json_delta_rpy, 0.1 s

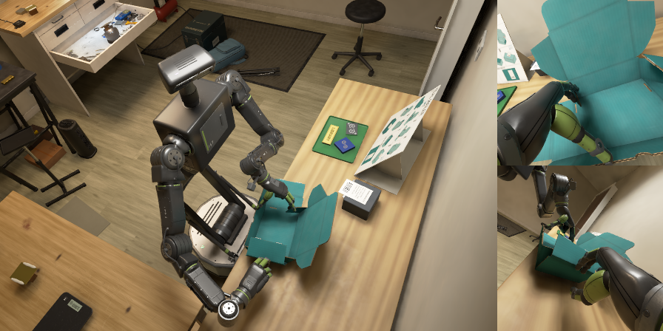R 464 -348 924, 5 60 -80, 12 79 60, 37, tips 15 21 124, 24 73 125, 6 73 125, -10 41 66, -21 39 59. L 408 -94 929, 11 -29 -95, -94 -35 0, 96, tips 35 33 112, 24 -113 121, 4 -92 127, -10 -38 58, -22 -38 54. Base. Camera 751 -705 2138, -36 49 -79, 87 47 -11

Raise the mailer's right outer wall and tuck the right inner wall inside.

{"right": {"grip": 0.39}, "left": {"index": {"index_x": -0.9, "index_y": 2.4, "index_z": 1.4}, "middle": {"middle_x": 0.6, "middle_y": -0.3, "middle_z": -1.4}}}
